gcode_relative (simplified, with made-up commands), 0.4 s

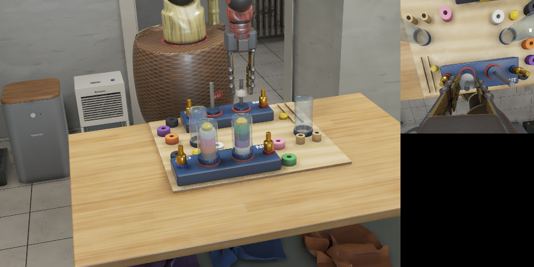R 484 -150 122, 0 -1 -100, -50 -87 1, 38. Base. Camera 1724 -1244 769, -72 54 -44, 62 78 -6

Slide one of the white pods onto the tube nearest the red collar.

G91 G1 X-0.7 Y0.0 Z-33.3 A0.0 B0.0 C0.0 S35.6
